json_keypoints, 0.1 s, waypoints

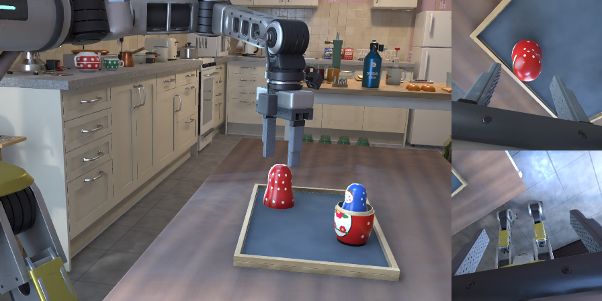R 387 -113 1148, 0 0 -100, 0 -100 0, 110. L 396 359 901, 0 0 -100, 85 -53 0, 67. Base. Camera 714 -420 1104, -47 85 -23, 87 49 3
{"right": {"points": [386.7, -113.5, 1268.5, 386.6, -48.4, 1148.5, 386.7, -178.4, 1148.4]}, "left": {"points": [395.6, 358.5, 1021.3, 432.8, 335.7, 901.3, 358.8, 381.8, 901.3]}, "base": [0.0, 0.0, 0.000]}

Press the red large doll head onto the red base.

{"right": {"points": [386.7, -114.4, 1268.2, 386.6, -49.3, 1148.2, 386.7, -179.3, 1148.2]}, "left": {"points": [395.2, 359.3, 985.9, 432.5, 335.7, 866.1, 358.6, 382.0, 865.7]}}
